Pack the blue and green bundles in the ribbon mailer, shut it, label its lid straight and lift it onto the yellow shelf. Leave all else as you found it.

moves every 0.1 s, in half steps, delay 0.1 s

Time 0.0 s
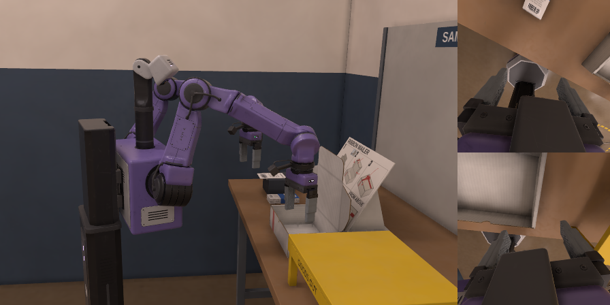C513 R558616545500600500542500409094e481531561 L526606647500600500542500409094e446536666

hold
R500498500 L500498500
R500490500e500490500 L500490500e500490500
R500480500e500480500 L500480500e500480500
R500468500e500468500 L500468500e500468500
R498458500e500458500 L498460500e500458500
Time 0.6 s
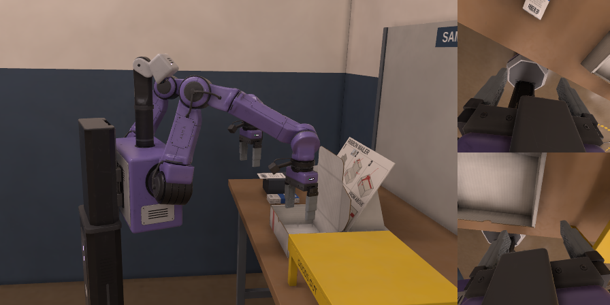C513 R558614545500600500542500409094e481529561 L526604647500600500542500409094e446535666

R498448500e498450500 L498448500e500450500
R500438500e496446500 L500438500e498446500
R500436500e496446500 L500436500e498446500
R500440500e498448500 L500440500e500448500
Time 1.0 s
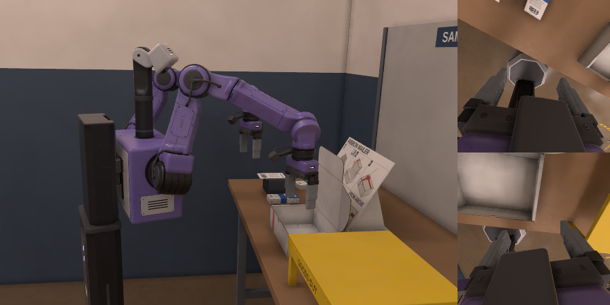C513 R558605545500600500542500409094e481521561 L526595647500600500541500409094e446527666

R500446500e500448500 L500446500e500448500
R500448500e500448500 L500448500e500448500
R500448500e500448500 L500448500e500448500
R500450500e500448500 L500450500e500448500
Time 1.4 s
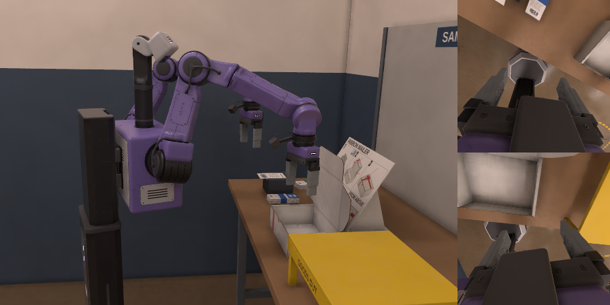C513 R558596545500600500542500409094e480512561 L526585647500600500541500409094e446518666

R500448500e500448500 L500448500e500448500
R500450502e500448500 L500450500e500448500
R500446502e500448500 L500446500e500448500
R500448500e500448500 L500448500e500448500
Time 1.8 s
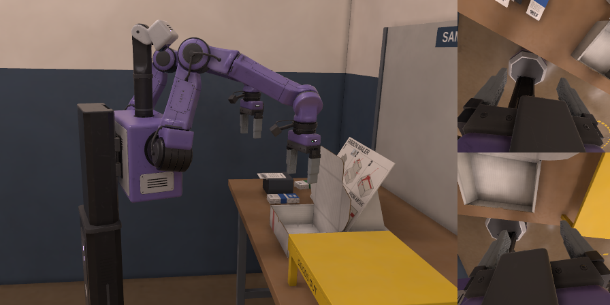C513 R558587545500600500542500409094e481504561 L526577647500600500542500409094e446509666

R500448500e500448500 L500450500e500448500
R500448500e500448500 L498448500e500448500
R500450500e500448500 L500450500e500448500
R500448500e500448500 L500448500e500448500
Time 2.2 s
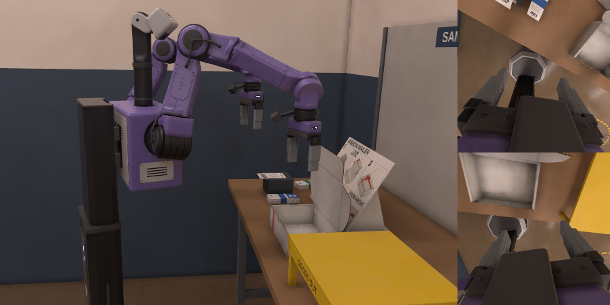C513 R558578545500600500542500409094e481495561 L526568647500600500541500409094e446500666

R500448500e500448500 L500448500e500448500
R500448500e500448500 L500446500e500448500
R500448500e500448500 L500448500e500448500
R498446500e500448500 L500446500e500448500
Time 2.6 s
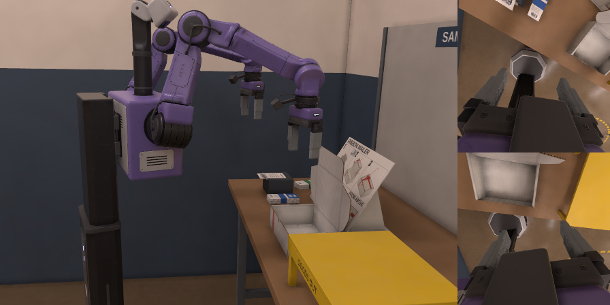C513 R558569545500600500542500409094e481486561 L526559647500600500541500409094e446491666

R498448500e500448500 L500448502e500448500
R500448500e500448500 L498448502e500448500
R500450500e502448500 L498450500e500448500
R500450500e502448500 L498450500e500448500
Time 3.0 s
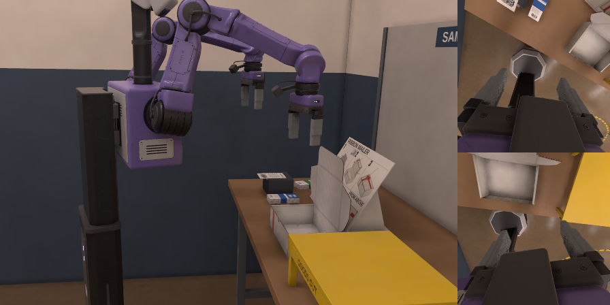C513 R558559545500600500542500409094e481475561 L526549647500600500541500409094e445480666

R500452500e502448500 L500452500e502448500
R500460500e504448500 L500460500e502448500
R500470500e504458500 L500470500e502460500
R500482500e502474500 L500482500e502474500
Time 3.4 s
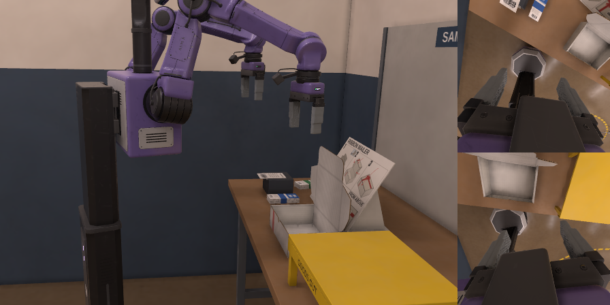C513 R558552545500600500542500409094e481468561 L526542647500600500541500409094e446473666

hold
hold
L500498500
hold
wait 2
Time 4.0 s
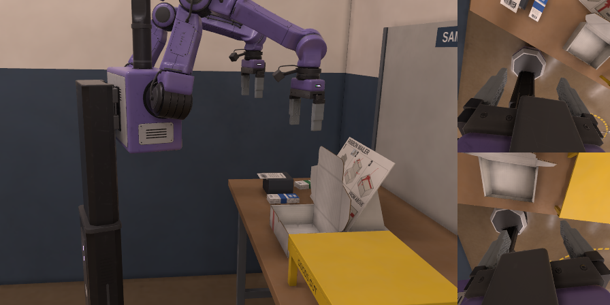C513 R558551545500600500542500409094e481465561 L526540647500600500541500409094e446470666

L502500494496500498500
L508502486490500496500
L516502474482502492500
L524502462472502488500e504504516
L533498450464502484500e506504520
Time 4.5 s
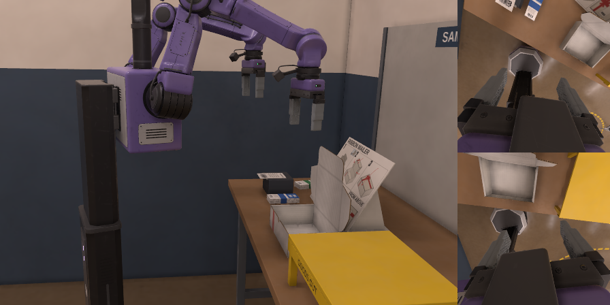C513 R558551545500600500542500409094e481465561 L527541645502600496541495409094e446470667

L543492441456500479500e506506526
L553484435450498475500e508508536
L565472433444494469500e509510542
R498498502 L575460437440490463500e511512546
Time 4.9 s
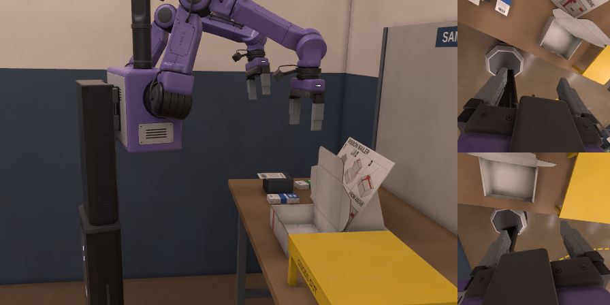C513 R558551545500600500542500409094e481465561 L534540635512595472539470413094e447471671

L587446449437484457500e509514552
L598434469437476453500e509518556
L606424495439466453500e509522560
R500500500 L612420525443454453500e509526564
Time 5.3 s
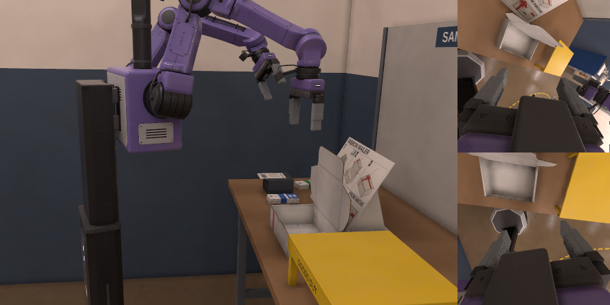C513 R558550545500600500542500409094e481465561 L548532626535575443534433433094e449474679

L615424561449444455500e507528566
L611438599456434461500e505532568
L604458633462424468500e505536568
L588484665470416480500
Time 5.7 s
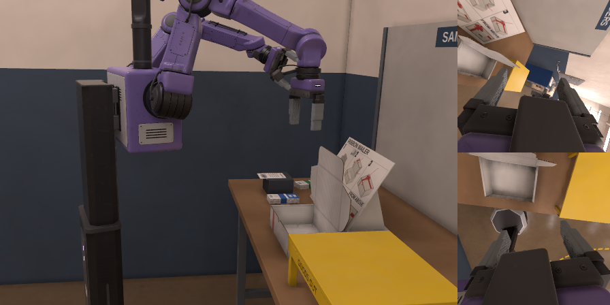C513 R558551545500600500542500409094e481465561 L567519633568542440527410467094e451478689

L568514689478412492500e501542568
L542544704484410506500e499546568
L515572708488412520500e497550568
L486590702494416530500e495548562
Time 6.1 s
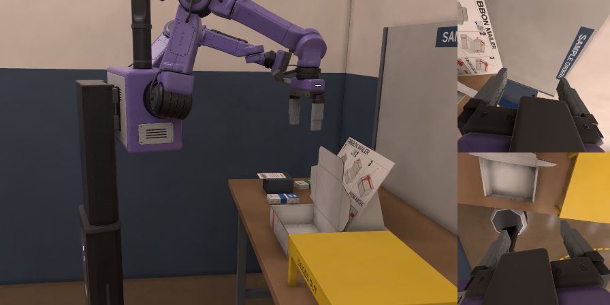C513 R558551545500600500542500409094e481465561 L581519662592529475529404496094e451485700

L462594690498424540500e493546558
L440592673501432546500e489544552
L424590653499442552500e487542548
L410590631497450556500e485540542
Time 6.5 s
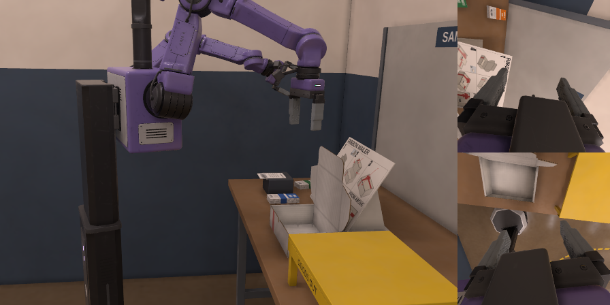C513 R558550545500600500542500409094e481464561 L577534695587547516545412515094e450493711

L401586609493458558500e484538538
L395582585489466558500e484536534
L395574563485474556500e486532530
L399566543483480554500e486530526
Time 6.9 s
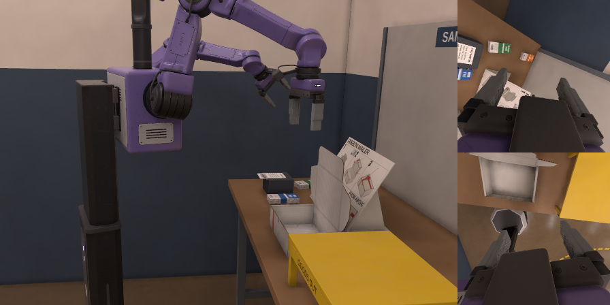C513 R558551545500600500542500409094e481465561 L561549715560572534565431533094e447500718

L406554529481484548500e488526522
L418544517481488542500e490526520
L430534511482492534500e490520516
L444526505486496528500e492516512
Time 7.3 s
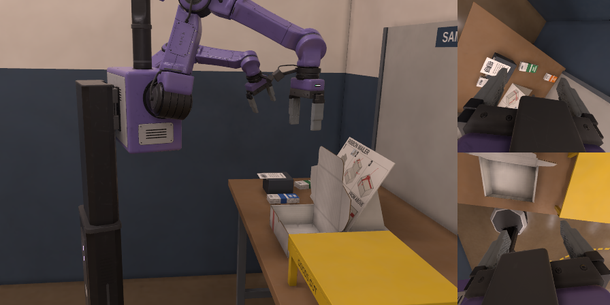C513 R558550545500600500542500409094e481465561 L545559722533589530577456546094e444505722

R500500500 L458518503488496522500e494510508
L474510500492498514500
hold
L494502500
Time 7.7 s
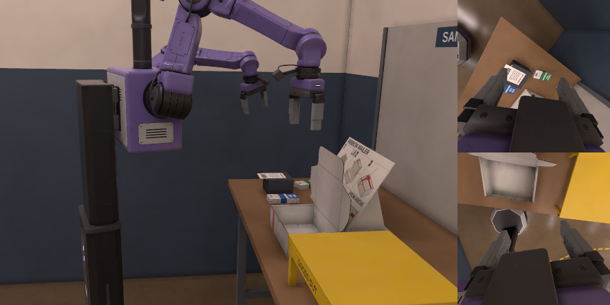C513 R558550545500600500542500409094e481464561 L537563722520595524581471551094e443507724

L498500500
hold
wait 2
R506502506502500498500
R514504520504498494500
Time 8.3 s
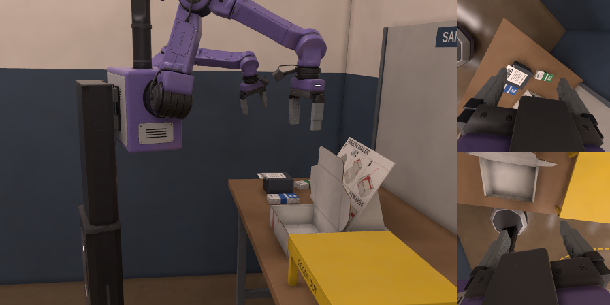C513 R558550545500600500542500409094e481464561 L536563722519595523581472551094e443507724

R526508536508498488500
R539512556512496484500
R549514573518496478500
R559514591522496472500
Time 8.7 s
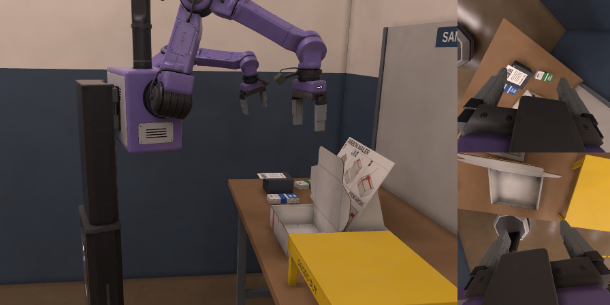C513 R564552553508599506544502410094e483465560 L536563722519595523581472551094e443507724

R567510607526498468500e510504496
R571506623530500464500e512506498
R574498635534502460500e514506496
R574490645537504458500e516504490
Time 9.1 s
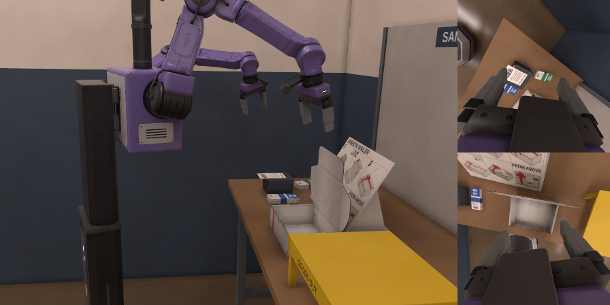C513 R574554570525595520545507411094e484465560 L536563722519595523581472551094e443507724

R570478649539508456500
R564468649539514456500
R558458645539520456500
R548450635539524458500
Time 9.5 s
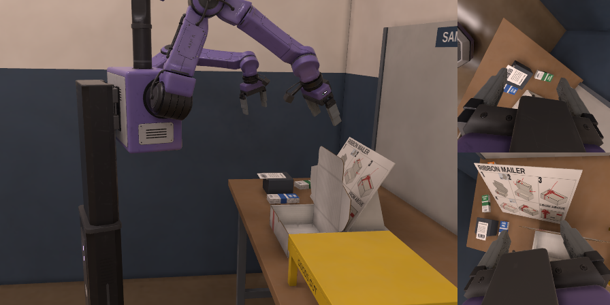C513 R586551595548579537543515411094e487466559 L536563722519595523581472551094e443507724

R537444624542530461500
R527440608540536468500e526508478
R519440590540542476500e530512480
R513444572538548484500e538516476
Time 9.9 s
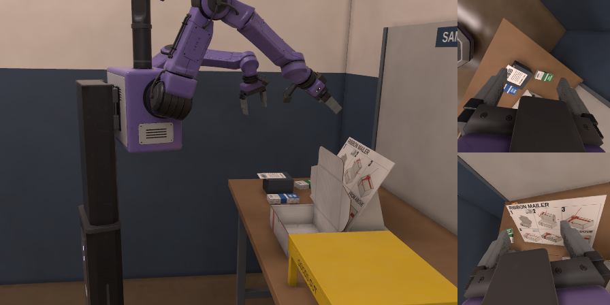C513 R592542616571557542531528409094e491467557 L536563722519595523581472551094e443507724

R509450554538554492500e548522467
R506454536540558500500e556528465
R504462516540560510500e560534465
R502472496540562520500e564540465
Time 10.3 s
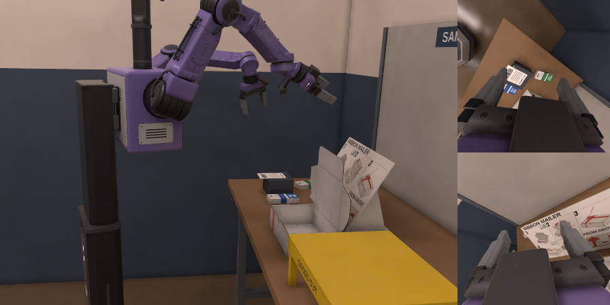C513 R594533625584546528503547412094e498471553 L536563723519595523581472551094e443507724

R500482478538564528500e564544463
R496490462536564536500e562548463
R489500452535562542500e556550463
R483506446533560546500e550552463
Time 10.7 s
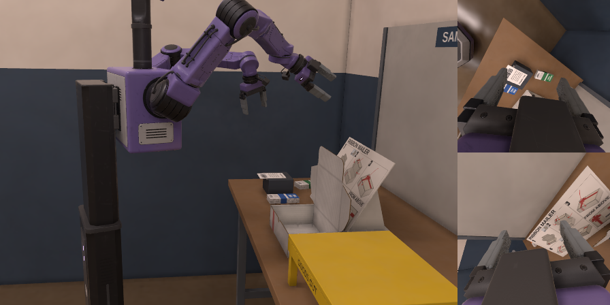C513 R594530622582556508464563431094e509478547 L536563723519595523581472551094e443507724

R477512442531556550500e546550463
R471514444529550550500e538548466
R467512448525544550500e532542468
R465512454521538546500e526540472
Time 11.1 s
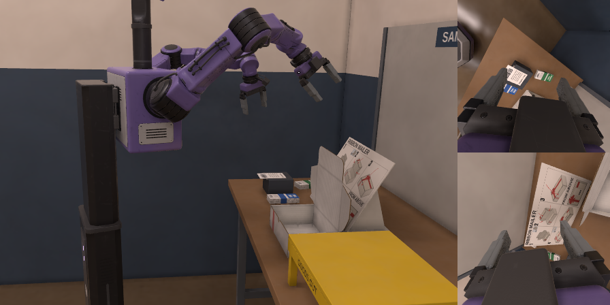C513 R589532611560580496425555464094e518488539 L536563722519595523581472551094e443507724

R466508460517532542500e522534476
R470506466514526536500e516528480
R474504474512520530500e512522484
R480502482508514522500e508516488
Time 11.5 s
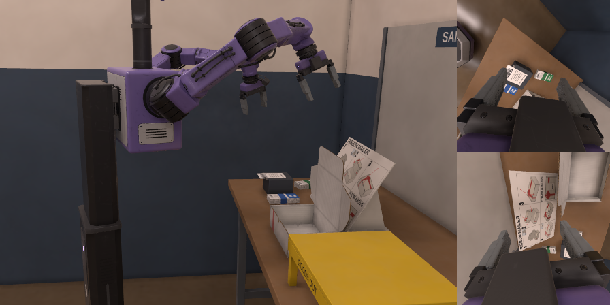C513 R584533606542591496411541481094e521493535 L536563722519595523581472551094e443507724

R486500488506508514500
hold
hold
hold
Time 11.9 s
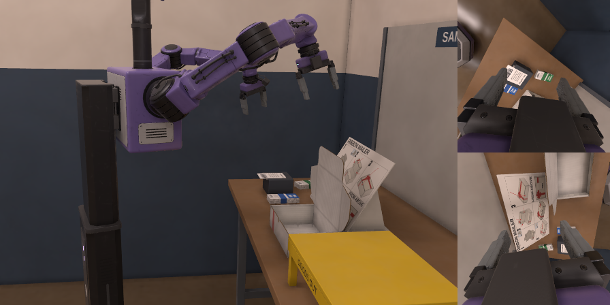C513 R582533604534594497407534487094e522495533 L536563722519595523581472551094e443507724

hold
R496516510496492500500
R492534522494482500500
R484560538490470500500
R481574548488462498500
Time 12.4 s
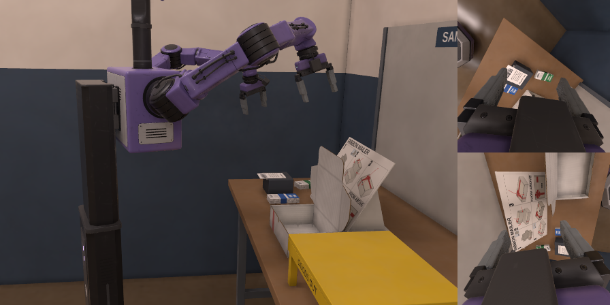C513 R581538607534594497408533478094e523496534 L536563722519595523581472551094e443507724

R475588556486456498500
R473594560486456498495
R471598564484456500500
R471602566484454500493
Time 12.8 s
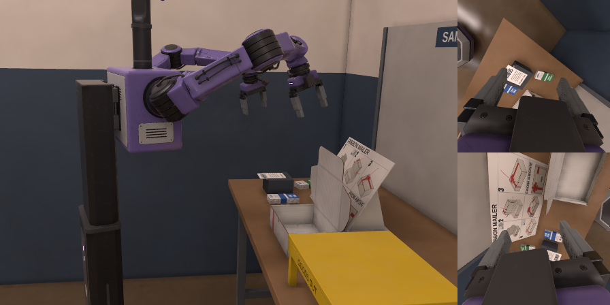C513 R577551615536593498416531456089e525499538 L536563722519595523581472551094e443507724

R471606568486454500500
R469610570486454498497
R469610572486454498500
R469612572486454498496
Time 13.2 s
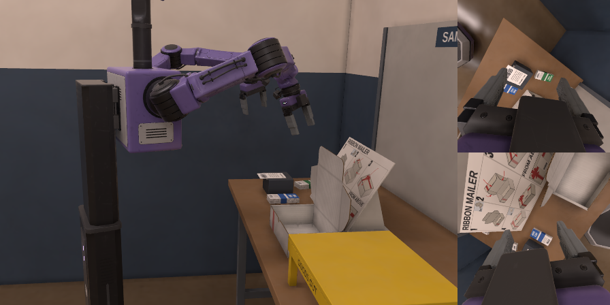C513 R572570627536593499431526432082e529504547 L536563722519595523581472551094e443507724

R469612572486454498500
R469612572486454498496
R469610572486456498500
R469610572486456500497
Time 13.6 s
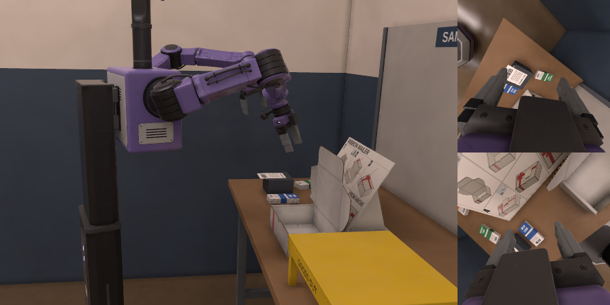C513 R567589640537593500453519414074e532511559 L536563722519595523581472551094e443507724

R469608570488454498500
R471606568488454498500
R471602566486454498500
R473598564486454498500
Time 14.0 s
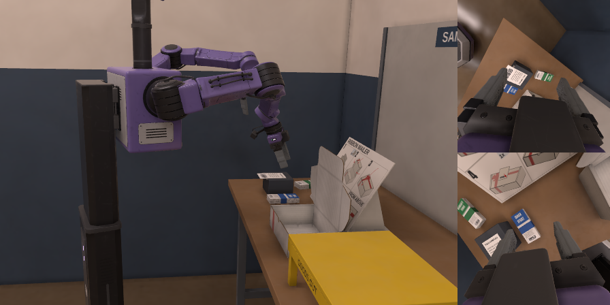C513 R561608652537593502477511403071e532520573 L536563723519595523581472551094e443507724

R475592562486454498500
R477586556488456498500
R483568546490464498500
R486550534492472498500
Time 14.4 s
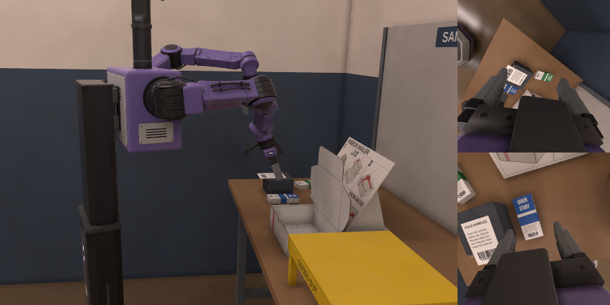C513 R557624662537593504504503400071e529531585 L536563723519595523581472551094e443507724

R494526518
R496512508498492500500
hold
hold
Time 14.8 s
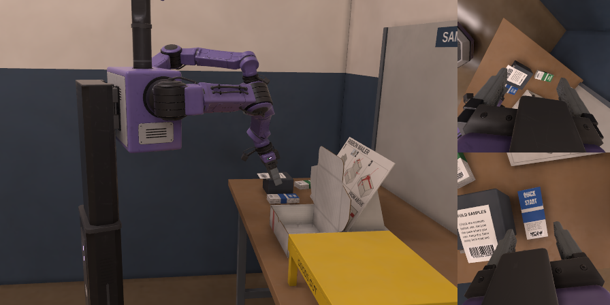C513 R556629665537593505514500401071e526536590 L536563723519595523581472551094e443507724

hold
R512524500
R522550502
R534580502
R538590504
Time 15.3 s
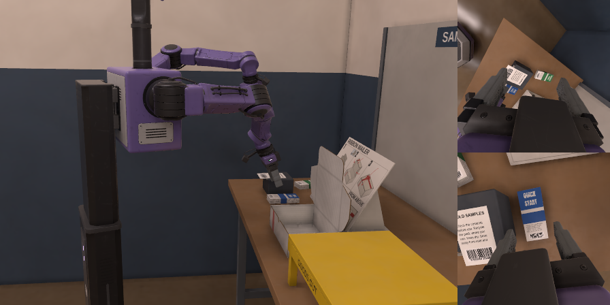C513 R557632666536593505514500401071e525539591 L536563722519595523581472551094e443507724

R534584504
R526566504
R514538502
R508516500
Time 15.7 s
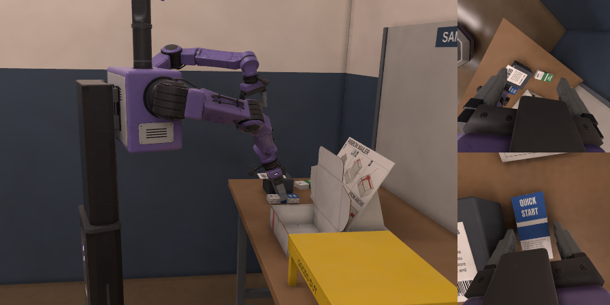C513 R563646666536593504514499401071e520552595 L536563723519595523581472551094e443507724

hold
hold
hold
R500500500500500500471
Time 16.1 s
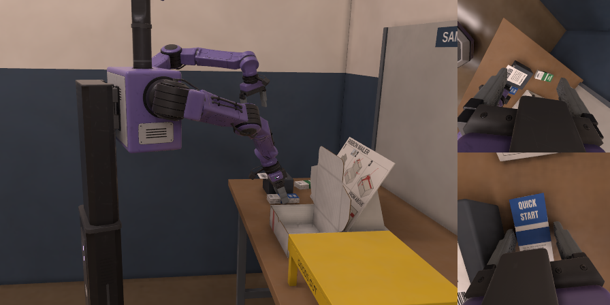C513 R564648666536593505514500401071e519554596 L536563722519595523581472551094e443507724

hold
hold
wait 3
R500496500
R500472500
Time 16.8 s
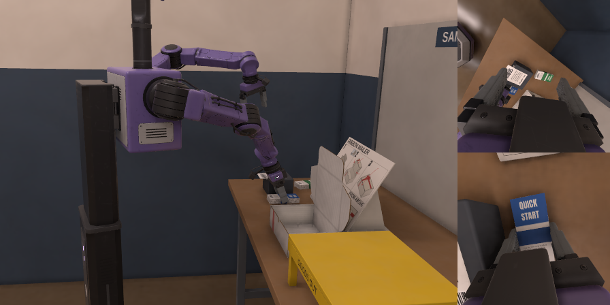C513 R564648666536593505514500401056e519554596 L536563723519595523581472551094e443507724

R500444498500502500500
R498414488500508500500
R494404472500516500500
R491416448500530500500e539424456
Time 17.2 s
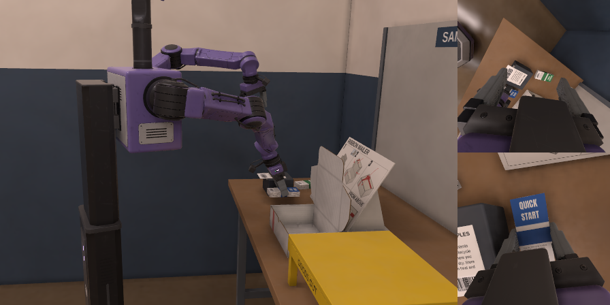C513 R564639665537593504511500401056e522548594 L536563723519596523581472551094e443507724

R489440428500540500500e535438450
R489462414500548500500e531454448
R489472406498550500500
R491476402498550500500
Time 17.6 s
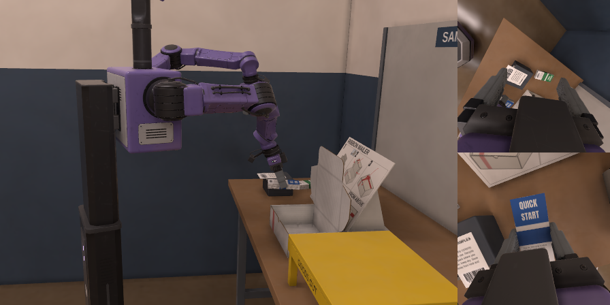C513 R562629654537593496489501401056e529536585 L536563723519596523581472551094e443507724

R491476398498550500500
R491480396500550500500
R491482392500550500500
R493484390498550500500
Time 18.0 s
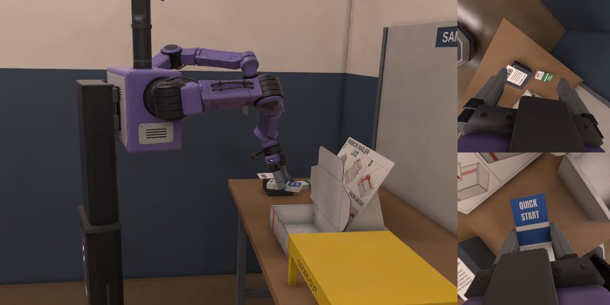C513 R560625637534593486461501408056e533530575 L536563723519596523581472551094e443507724

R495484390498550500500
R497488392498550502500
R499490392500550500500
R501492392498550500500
